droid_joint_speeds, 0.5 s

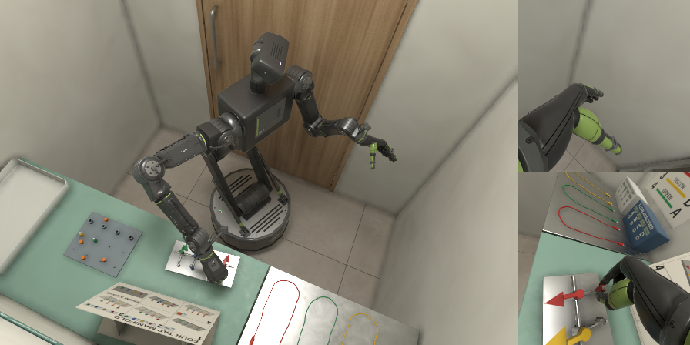R joints 6 106 -40 104 81 -18 26, 394 -525 59, 0 0 -100, 100 -10 0, 1, tips 15 35 124, 16 58 126, 7 44 64, -10 41 57, -22 41 51. L joints 15 13 -3 130 -13 -87 98, 523 278 183, 82 -29 -50, -29 -95 9, 96, tips 15 12 123, 21 -106 124, 4 -106 125, -13 -107 122, -28 -104 102. Torso joints 471. Base. Camera 757 -723 1542, -35 36 -86, 68 73 3

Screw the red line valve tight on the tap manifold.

[0.47, -0.22, -0.19, 0.21, -0.93, -0.81, 1.38, 1.00, 0.000, 0.000, 0.000, 0.000, 0.000, 0.000, 0.000, 0.002, -0.003, -0.002, 0.003, -0.004, 0.000, 0.000, 0.000, 0.00, 0.00, 0.00, 0.00, 0.00, 0.00, 0.00, 0.00, 0.000, 0.000, 0.000, 0.000, 0.000, 0.000, 0.000, 0.000, 0.000, 0.000, 0.000, 0.000, 0.000, 0.000, 0.000, -0.001, 0.000, 0.000, 0.000]
